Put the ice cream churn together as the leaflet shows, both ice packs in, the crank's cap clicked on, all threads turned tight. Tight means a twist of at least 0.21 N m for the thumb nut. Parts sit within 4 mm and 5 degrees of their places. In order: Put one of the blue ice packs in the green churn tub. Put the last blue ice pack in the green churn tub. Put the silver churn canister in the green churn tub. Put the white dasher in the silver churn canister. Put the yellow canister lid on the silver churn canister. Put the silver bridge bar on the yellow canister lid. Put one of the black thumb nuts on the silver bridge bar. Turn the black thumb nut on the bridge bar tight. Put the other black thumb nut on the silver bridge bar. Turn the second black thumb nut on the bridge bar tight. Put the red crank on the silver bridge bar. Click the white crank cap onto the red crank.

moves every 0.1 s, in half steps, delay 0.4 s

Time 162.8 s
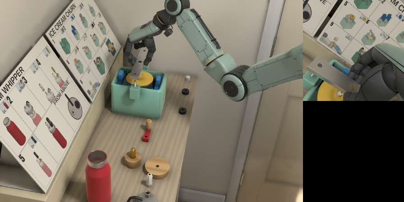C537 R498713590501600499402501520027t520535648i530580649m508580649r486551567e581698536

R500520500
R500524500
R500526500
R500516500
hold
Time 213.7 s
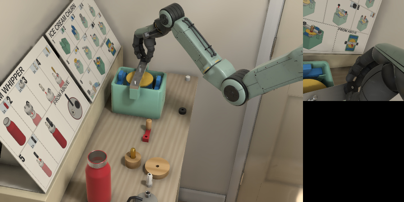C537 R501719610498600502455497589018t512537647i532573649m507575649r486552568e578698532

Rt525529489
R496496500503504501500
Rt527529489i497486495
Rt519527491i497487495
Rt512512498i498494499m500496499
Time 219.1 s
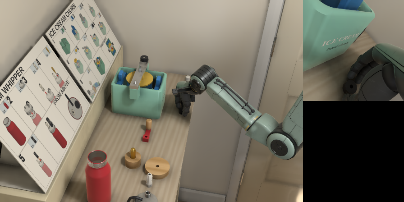C537 R541762583500600500478500598034t520531648i531583650m508583650r487548580e615724498

hold
Ri500495500m500495500
Rt500504500i500495500m500495500
Ri500495500m500495500
Rt499500500i500495500m500495500
Rt500505499i499498499m500498499r500500499
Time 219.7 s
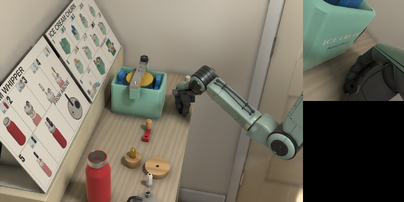C537 R542762583500600500478500598027t520533649i531578650m508578650r487549580e615724498

Rt501512497i499496498m500496498r500500497
Rt501520494i498493497m499493496r500500496
Rt501520494
Rt501519495i499491498m500492497r500500497
Rr500500497
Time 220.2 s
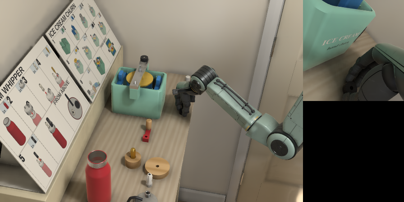C537 R542762583500600500478500598022t520533649i531574650m508574650r487549580e615724498

Ri499491497r500500497
Rr500500497
R497494499500498500500m499491496r500501497
R495470498500492500500
R489442497500486500500r500501497
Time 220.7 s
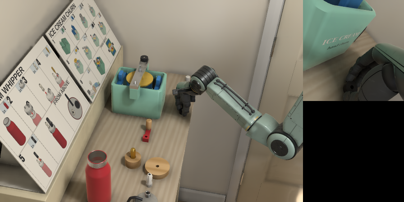C537 R542762583500600500479500598020t520535648i531574650m508575650r487549574e615724498

R479418495500478500500
R472404494500470500500
R469400493500464500500r500501498
R469400493500464500500
R471402492497464499500
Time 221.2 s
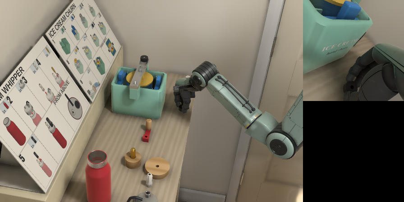C537 R540754582500600500471500596019t520536648i531574650m508574649r487550570e613723500

R469408492497464499500
R469418492500464500500
R461430491500466500500
R443444485498468501500
R422462480498470501500
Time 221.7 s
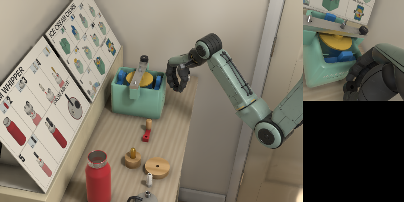C537 R532727580500600500441500581019t520536648i531574650m508574649r487551567e603719511

R407484474498472501500
R403500474500472500500
R410508475500470500500
R424512479499470503500
R443510485499476503500
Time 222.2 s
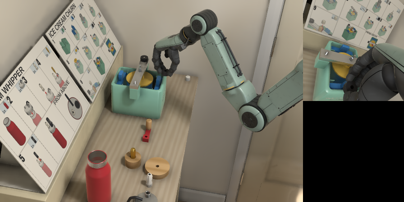C537 R516712576500600500419500559019t520536648i531574650m508574649r487551567e590711520

R460508489499486503500
R481504494501494502500
R495502498501498502500
R500500500
hold
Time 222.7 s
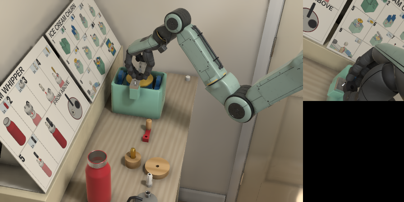C537 R495714570501600500407501537019t520536648i531574650m508574649r487551567e581705522

hold
R499506503
R499512503
R501512502
R500512500
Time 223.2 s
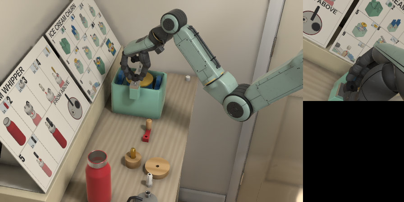C537 R494714569500600500406500535019t520536648i531574650m508574649r487551567e581706521

R500514500
R500514500
hold
hold
R501502502500506500500
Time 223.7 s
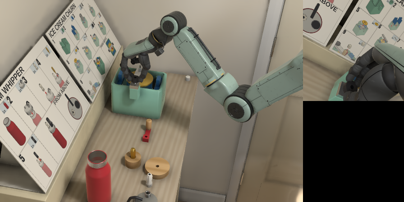C537 R493717570500600500406500535019t520536648i531574650m508574649r487551567e582706521

R500500500502512504500
R500500500503514505500
R501500502502516504500
R501500502501528502500
R500498500501544502500
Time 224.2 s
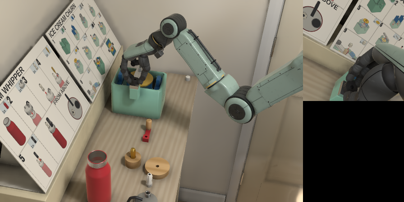C537 R493718570499600500408499538019t520536648i531574649m508574649r487551567e583707520

R500498500500556500500
R499498503500564500500
R499498503500568500500
R501498502500568500500
R499500503502568499500
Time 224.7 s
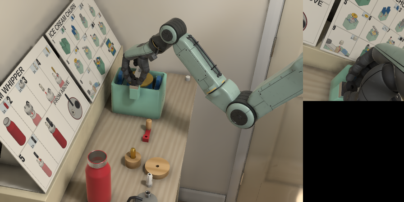C537 R494718570497600501423497563019t519536648i531574650m508574649r487551567e582709515

R499498503502570499500
R501498502500570500500t503518494i498491497m500493497r500501500
R501500502499566498500t502514496i498493498m500495498
R501498502501558497500t501505499i499498499m500498499r499500500
R501498502501548497500t499500500i500501500m500501500r500499500
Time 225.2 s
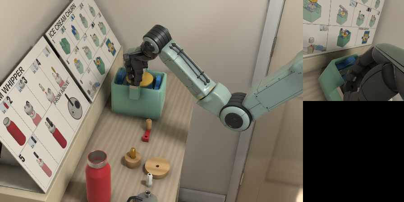C537 R493718570498600502476497597019t519535648i531574649m508574649r487551567e573704510

R501498502500528500500
Rt500500499i500501500m500501500
Rt501500500i500501500m500501500
R500500500499500498500t501498500i500503500m500503500
R500500500t501496500i500507500m500506500r500499504
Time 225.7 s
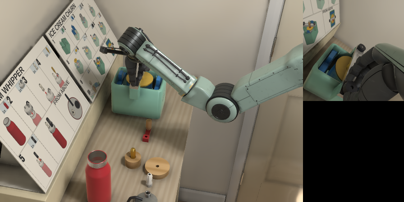C537 R493718570500600503530497595022t519533649i531575650m508575649r486551567e562696510

Rt500496500m500506500r500499506
Rt500498500r500497508
R500500500500496500500t500501500r500499507
R500500500500476500500t500501500r500499506
R500502500500452500500m500501500
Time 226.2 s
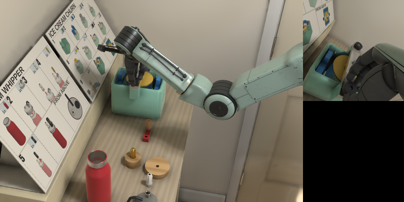C537 R494718570500600502532498595031t520530649i531580650m508579649r487550569e562695511

R502500499501434502500r500500502
R502500499501422502500
R502500499500418500500
R500500500500420500500
R498500501499418503500
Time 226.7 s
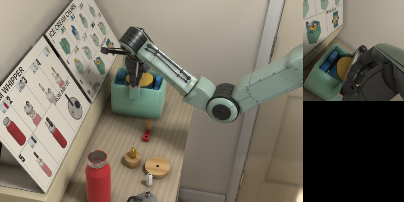C537 R493718570500600502507498600034t520529649i531582650m508582649r487548579e569702510

R500500500499418503500
R503500501499418503500
R501500502499418503500
R500500500498418501500
R500498500498418501500
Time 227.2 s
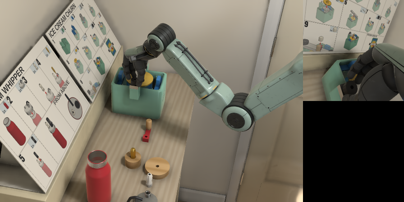C537 R493718570498600502435497576034t520529649i531582650m508583649r487548579e581709514

R500500500498420501500
R501498502498420501500
R501498502498418501500
R500498500498418501500t500502500i499499500m500499500
R500500500498422501500t500505500i499496500m500496500
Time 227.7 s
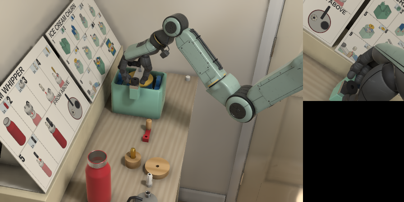C537 R493718570497600501400497508034t520529649i531582650m508583649r487548579e582704526

R500498500499424498500
R500498500499430498500t500504500i500496500m500496500
R500498500500442500500t500504500i500496500m500496500
R500498500500482500500t500501500i500501500m500501500
R499498498499528498500t500506498i500499499m500499499r500500499
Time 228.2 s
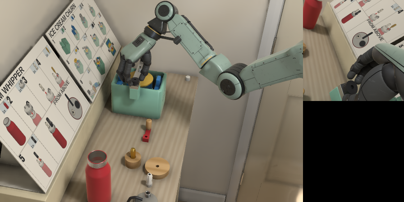C537 R494719570497600499422497437029t520532649i530580650m508581649r487548579e573689539

R499500498500560500500t501513496i499496498m500496498r500500497
R501500497500572500500t502518494i499492498m500493497r500500496
R501498497498578501500t502517495
R499498498498580501500m500493498r500500497
R499498498500580500500r500500497
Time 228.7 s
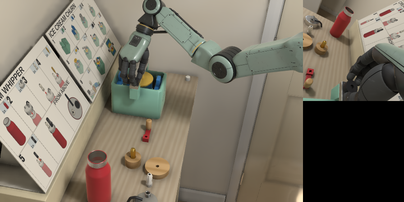C537 R494718570498600498433497426024t519534648i530577649m508578649r487548579e573688540

R497498499500582500500t503517496r500500497
R497498499501582502500i499493498m500492497r500501497
R497498499503580501500r500501497
R497498499502580499500
R497498499500582500500t503517495r500501497
